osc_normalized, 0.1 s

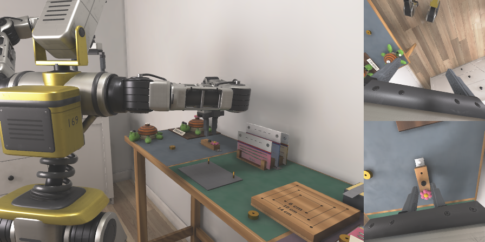R 455 -397 63, 0 0 -100, 67 -74 0, 30. L 389 108 317, 0 0 -100, 0 100 0, 110. Base. Camera -662 -463 383, 96 16 -23, 17 -99 0

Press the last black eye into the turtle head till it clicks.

[-0.001, 0.002, -0.044, 0.000, 0.000, 0.000, 0.45, 0.000, 0.000, 0.000, 0.000, 0.000, 0.000, -1.00, 0.000, 0.000, 0.000]
